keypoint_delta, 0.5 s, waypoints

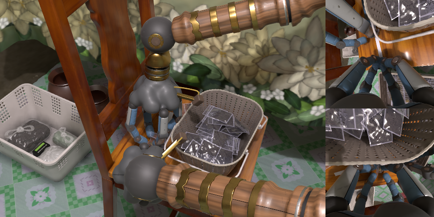R -33 780 726, -6 98 -20, -94 -13 -33, 30, tips 0 -22 179, 17 0 179, 0 27 179, -27 0 179. L -60 794 621, -9 77 64, 100 8 5, 0, tips 0 8 177, 11 1 180, 2 -9 180, -9 -2 176. Camera 1263, -1 68 73, 100 1 0

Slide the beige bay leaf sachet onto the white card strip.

R507423501490502514498503517t500500500i500500500m500499500r500500500 L501502500499500501499500501t500478484i461499470m499538470r531501476
